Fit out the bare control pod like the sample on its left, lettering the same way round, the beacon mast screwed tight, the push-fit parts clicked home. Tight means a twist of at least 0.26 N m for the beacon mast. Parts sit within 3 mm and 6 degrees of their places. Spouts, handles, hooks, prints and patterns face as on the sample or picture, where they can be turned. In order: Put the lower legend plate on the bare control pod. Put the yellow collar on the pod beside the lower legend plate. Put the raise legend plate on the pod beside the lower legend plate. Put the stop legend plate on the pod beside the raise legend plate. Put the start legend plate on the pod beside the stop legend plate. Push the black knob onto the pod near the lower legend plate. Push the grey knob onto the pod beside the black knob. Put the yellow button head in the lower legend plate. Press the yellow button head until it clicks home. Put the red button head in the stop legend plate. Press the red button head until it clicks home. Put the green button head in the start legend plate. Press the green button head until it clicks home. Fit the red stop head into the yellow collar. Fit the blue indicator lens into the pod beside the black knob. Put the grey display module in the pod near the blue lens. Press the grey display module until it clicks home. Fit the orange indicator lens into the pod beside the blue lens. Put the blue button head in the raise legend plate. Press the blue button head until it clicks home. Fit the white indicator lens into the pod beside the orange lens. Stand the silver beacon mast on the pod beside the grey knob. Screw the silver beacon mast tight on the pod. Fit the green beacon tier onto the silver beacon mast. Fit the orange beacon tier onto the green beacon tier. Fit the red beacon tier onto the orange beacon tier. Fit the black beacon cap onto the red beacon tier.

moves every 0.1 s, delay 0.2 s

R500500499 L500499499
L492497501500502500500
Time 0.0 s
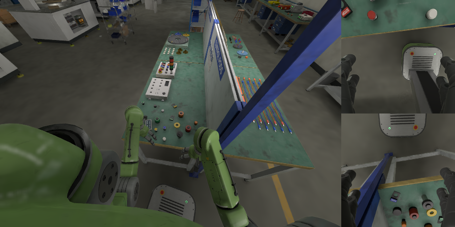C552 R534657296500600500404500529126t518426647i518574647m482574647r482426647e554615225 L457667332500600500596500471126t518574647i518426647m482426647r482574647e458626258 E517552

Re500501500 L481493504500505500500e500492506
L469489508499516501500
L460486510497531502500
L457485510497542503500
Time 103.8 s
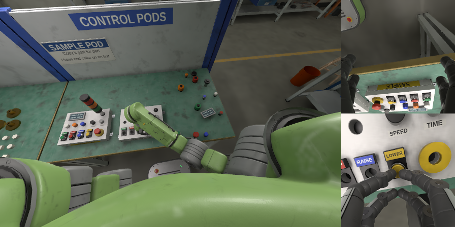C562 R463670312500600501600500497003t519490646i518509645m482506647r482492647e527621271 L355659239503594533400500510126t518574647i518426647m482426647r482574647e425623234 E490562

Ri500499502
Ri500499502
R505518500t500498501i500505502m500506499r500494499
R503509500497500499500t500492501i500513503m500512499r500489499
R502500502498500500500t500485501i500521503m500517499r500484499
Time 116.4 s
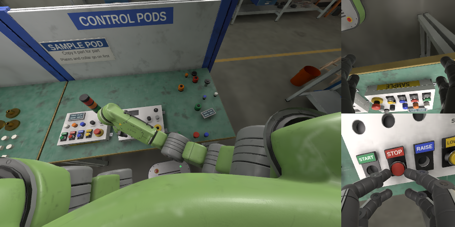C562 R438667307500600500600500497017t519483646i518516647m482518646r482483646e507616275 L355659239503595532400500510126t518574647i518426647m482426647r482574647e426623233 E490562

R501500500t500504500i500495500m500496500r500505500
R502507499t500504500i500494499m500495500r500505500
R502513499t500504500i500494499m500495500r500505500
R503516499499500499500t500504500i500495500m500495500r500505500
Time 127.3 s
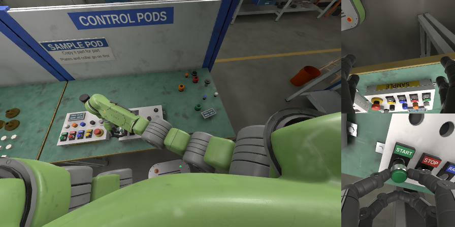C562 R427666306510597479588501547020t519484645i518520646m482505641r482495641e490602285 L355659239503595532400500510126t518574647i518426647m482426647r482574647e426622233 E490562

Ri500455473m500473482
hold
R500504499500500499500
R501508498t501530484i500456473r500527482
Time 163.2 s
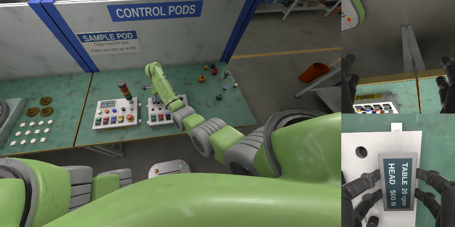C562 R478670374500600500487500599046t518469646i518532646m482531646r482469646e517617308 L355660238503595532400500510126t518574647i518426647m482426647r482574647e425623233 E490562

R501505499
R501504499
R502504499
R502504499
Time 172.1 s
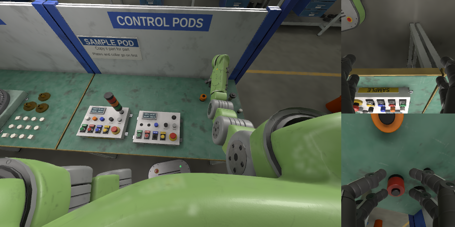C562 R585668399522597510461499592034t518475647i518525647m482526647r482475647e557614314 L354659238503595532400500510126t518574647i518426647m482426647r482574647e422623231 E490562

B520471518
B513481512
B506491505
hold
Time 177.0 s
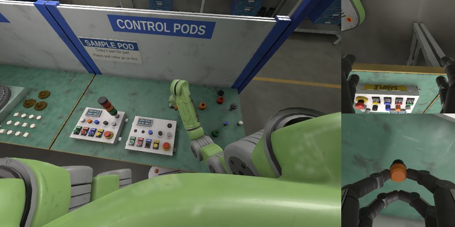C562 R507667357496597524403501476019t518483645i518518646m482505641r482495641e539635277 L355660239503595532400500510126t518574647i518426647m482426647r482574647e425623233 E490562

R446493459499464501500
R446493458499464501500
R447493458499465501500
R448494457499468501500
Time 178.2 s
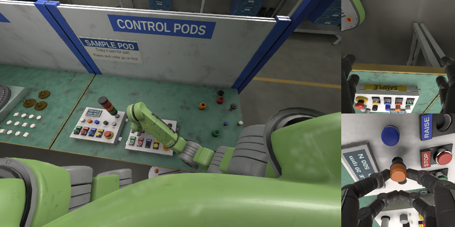C562 R452667314478597507470500405019t518483645i518518646m482505641r482495641e526634271 L355660239503595532400500510126t518574647i518426647m482426647r482574647e426623233 E490562

hold
hold
R501502500
R501505501501499501500
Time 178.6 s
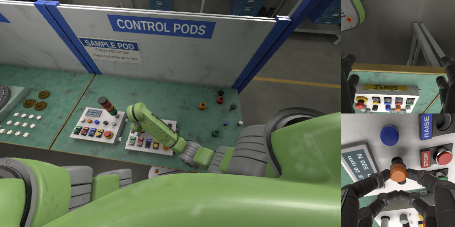C562 R452667314478597507470500405019t518483645i518518646m482505641r482495641e526634271 L355660239503595532400500510126t518574647i518426647m482426647r482574647e425623233 E490562

R502507501
R502506500
R501506499
R501505499
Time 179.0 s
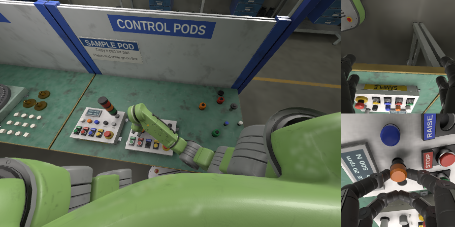C562 R452669314477597507471500404019t518483645i518518646m482505641r482495641e527635270 L355660239503595532400500510126t518574647i518426647m482426647r482574647e425623233 E490562

R501503499
hold
hold
hold
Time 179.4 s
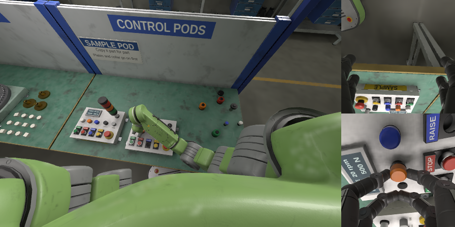C562 R452671314477597508471500404019t518483645i518518646m482505641r482495641e528635270 L355660239503595532400500510126t518574647i518426647m482426647r482574647e425623233 E490562

hold
hold
R502500500
hold
hold
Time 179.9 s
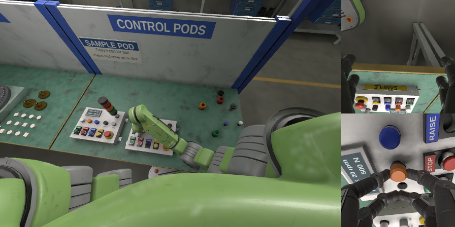C562 R452671314477597508471500404019t518483645i518518646m482505641r482495641e528635270 L355660239503595532400500510126t518574647i518426647m482426647r482574647e425623233 E490562

R502499499
hold
R501500499
R502506499500500499500
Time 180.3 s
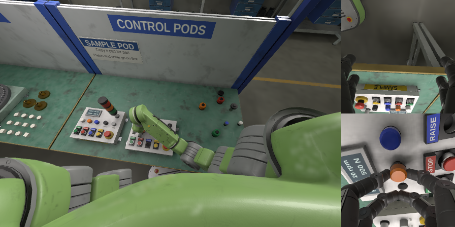C562 R452671314477597508470500404019t518483645i518518646m482505641r482495641e528635270 L355660239503595532400500510126t518574647i518426647m482426647r482574647e425623233 E490562

R503512499
R503514499499500499500
R505515498
R506518498499500498500
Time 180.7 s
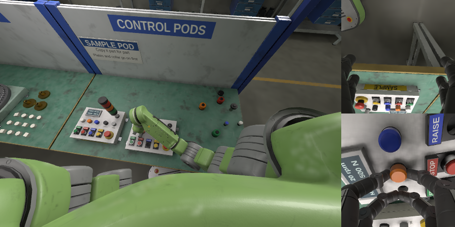C562 R452673314477597508471501404019t518483645i518518645m482505641r482495641e528636270 L355660239503595532400500510126t518574647i518426647m482426647r482574647e426623233 E490562

R506520498t500529485i500458475m500473482r500527482
Rt501530484i500457474m500472481r500528481
R507519498t501531483i500456473m500471479r500529479
hold
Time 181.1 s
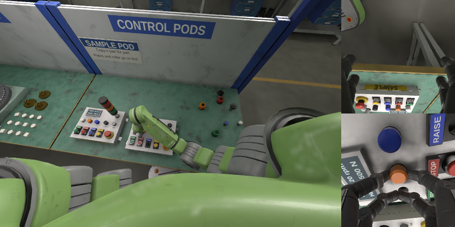C562 R452674315478597508470501404018t518484645i518518644m482505641r482495641e528636271 L355660239503595533400500510126t518574647i518426647m482426647r482574647e425623234 E490562

hold
R505510498499500500500t500516493i500475490m500484491r500516491
R503503498500500501500t500499500i500499500m500499500r500501500
R502501499500500502500i500500501m500501500r500499500
Rt500499500i500501500m500501500r500499500
R502500499t500499500i500501500m500501500r500499500
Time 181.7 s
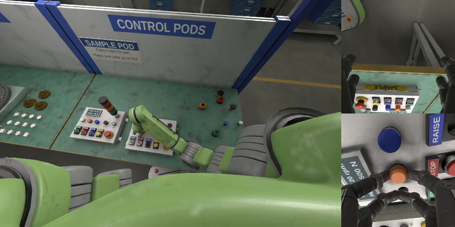C562 R452674315478597507470501405020t518482645i518519645m482506642r482494642e528635270 L355660239503595532400500510126t518574647i518426647m482426647r482574647e426623234 E490562

R502497499t500498500i500501500m500502500r500498500
R504487501t501493501i500506500m500513502r500487502
R510476504t501492501i500507501m500515503r500485503
R526472512t501495501m500514503r500486503
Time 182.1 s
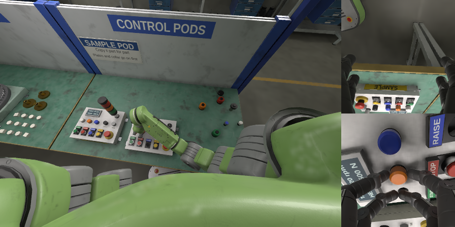C562 R452674314477597507470500405025t518480645i518521645m482508642r482492642e528636270 L355660239503595532400500510126t518574647i518426647m482426647r482574647e425623233 E490562

R542475520500500499500t500499501i500501501m500509503r500491503
R554485525500500498500
R558494527499500497500r500497501
R560500527499500496500m500501500
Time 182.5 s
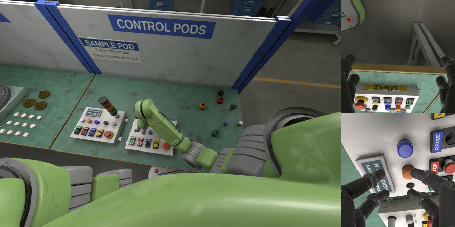C562 R462664319477597507470500404038t519473646i518527646m482524646r482476646e532634270 L355660239503595532400500510126t518574647i518426647m482426647r482574647e426623233 E490562

R561502527499500496500m500501500
R561504525499500496500
R562505523499501496500
R563505521499501495500
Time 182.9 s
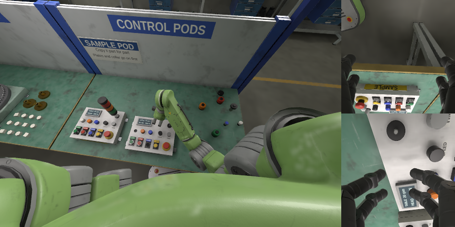C562 R485663330480598506471500404037t518474647i518526646m482526647r482474647e539634270 L355660239503595532400500510126t518574647i518426647m482426647r482574647e425623233 E490562

R564504520499500495500
R564504518499500495500
R564505517500500496500
R565505514500500496500
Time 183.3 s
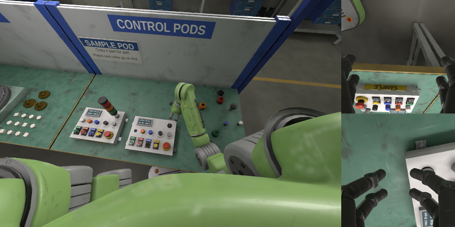C562 R511664339485599504470500405037t518474647i518526646m482526647r482474647e544632269 L355660239503595532400500510126t518574647i518426647m482426647r482574647e425623233 E490562

R566505512499500495500
R567505508499500495500
R567505503499500495500
R566505497499500496500
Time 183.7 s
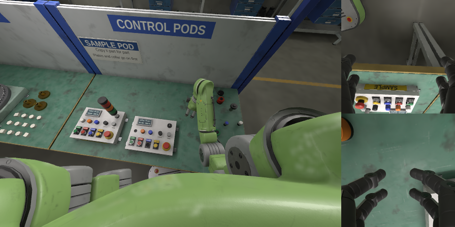C562 R537666346490599503470500405037t518474647i518526646m482526647r482474647e547630271 L355660239503595532400500510126t518574647i518426647m482426647r482574647e425623233 E490562

R566504492499500496500
R565505484499500495500
R563505479499500495500
R560507476
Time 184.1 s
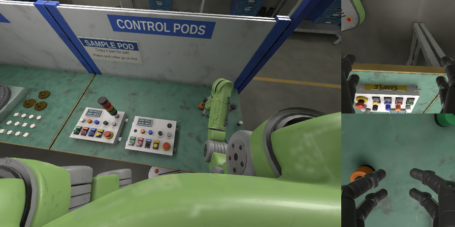C562 R564668345495600501470500405037t518474647i518526646m482526647r482474647e551628272 L355660239503595532400500510126t518574647i518426647m482426647r482574647e425623233 E490562

R556508476500500497500
R543511481
R529512487
R515509494
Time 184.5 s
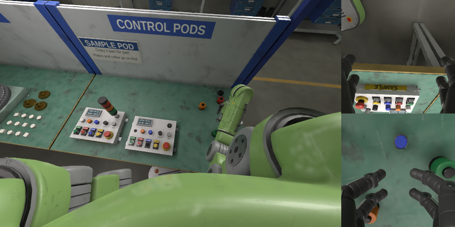C562 R588671337499600501470501405037t518474647i518526646m482526647r482474647e555628270 L355660239503595532400500510126t518574647i518426647m482426647r482574647e425623233 E490562

hold
hold
R500499499
R500501499
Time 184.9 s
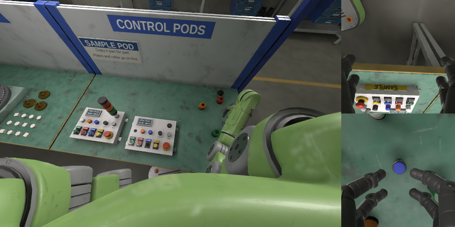C562 R596674334500600501470501405037t518474647i518526646m482526647r482474647e556629269 L355660239503595532400500510126t518574647i518426647m482426647r482574647e425623233 E490562

R500508499499500500500
R500516498
R500520498
R500518498
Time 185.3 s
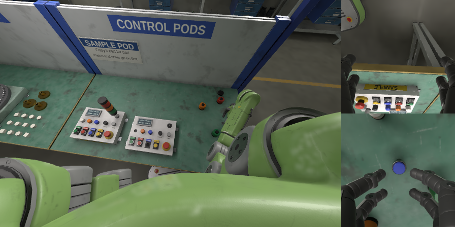C562 R596675333500600500470500405037t518474647i518526646m482526647r482474647e556629270 L355660239503595532400500510126t518574647i518426647m482426647r482574647e425623233 E490562

R500510499
hold
R500500499
hold
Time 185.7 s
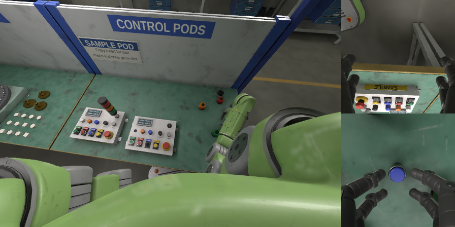C562 R595682333500600500470500405037t518474647i518526646m482526647r482474647e555631268 L355660239503595532400500510126t518574647i518426647m482426647r482574647e425623233 E490562

hold
hold
Rt500506500i500495500m500495500r500506500
Rt500511500i500489500m500489500r500512500
Rt500506500i500494500m500494500r500506500
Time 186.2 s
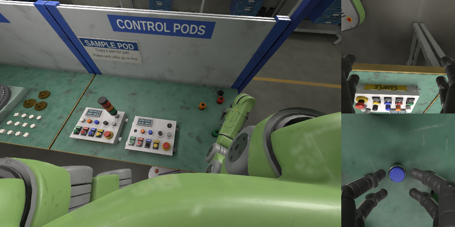C562 R595682333500600500470500405036t518474647i518526646m482526647r482474647e555631268 L355660239503595532400500510126t518574647i518426647m482426647r482574647e425623233 E490562

Rt500509497i500487496m500487496r500513495
Rt500520490i500470485m500472486r500528485
Rt500531482i500456472m500461474r500539474
R497495501t500531482i500455471m500469479r500530479
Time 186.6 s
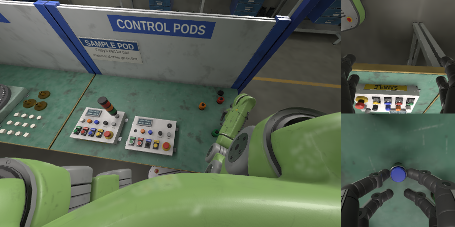C562 R595682333500600500470500405023t518481646i518520647m482513644r482487644e555631268 L355660239503595532400500510126t518574647i518426647m482426647r482574647e425623233 E490562

R490485503t500527486i500460478m500476486r500523487
R476479507500498500500t500520492i500468485m500484493r500515494
R458480513500495500500t500514495i500476490m500492497r500508498
R444485516500490500500t500516494i500473489m500489495r500510496
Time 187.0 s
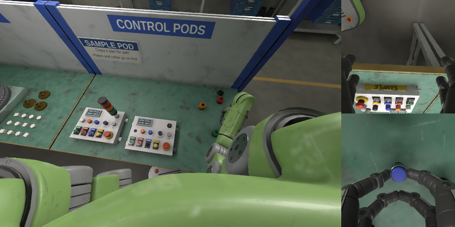C562 R592679334500600500470500405021t518483645i518520646m482505641r482495640e555631268 L355660239503595532400500510126t518574647i518426647m482426647r482574647e425623233 E490562

R438488516500485501500t500520491i500470486m500485492r500515492
R436490512500482501500t500523490i500467484m500482490r500518490
R435492508499481501500t500525488i500464482m500479488r500521488
R435492504500480501500t500527486i500461479m500476485r500523485
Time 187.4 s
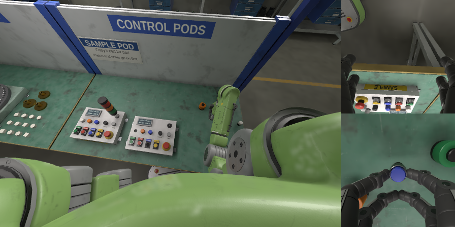C562 R569673340501600500486500401021t518482646i518519646m482506642r482495642e551629268 L355660239503595532400500510126t518574647i518426647m482426647r482574647e425623233 E490562

R434492500500479502500t500529485i500459476m500474483r500525483
R434491495500479502500i500460477m500475484r500524484
R435491491500479501500t500528486i500460478r500523485
R436491486500479501500i500461478m500476485
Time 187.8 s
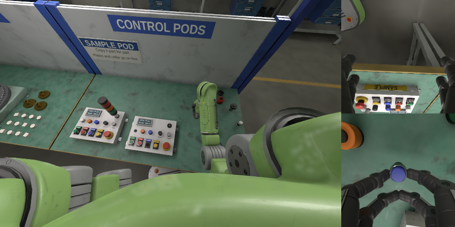C562 R542669341501600500515499401020t518482646i518519646m482506642r482496641e548628267 L355660239503595532400500510126t518574647i518426647m482426647r482574647e425623233 E490562

R437491481500479501500
R439491476499479502500
R442491472499479502500t501527486i500462479m500477485r500522486
R444491467500479501500
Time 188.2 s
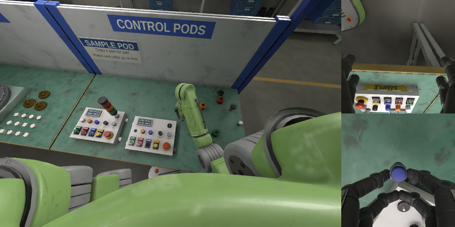C562 R516665334501600500543499410021t518482646i518519646m482506642r482496641e544626267 L355660239503595532400500510126t518574647i518426647m482426647r482574647e425623233 E490562

R446491463500479501500
R448491460499479501500
R450491457499480501500
R454491454499480501500
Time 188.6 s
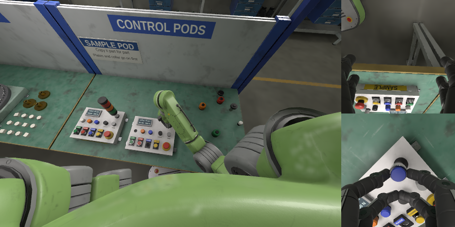C562 R492662321501600500568499427021t519483646i518519646m482506642r482496641e541624266 L355660239503595532400500510126t518574647i518426647m482426647r482574647e425623233 E490562

R457491451499481501500
R460496449499485502500
R463505450499490502500
R472515460499495501500
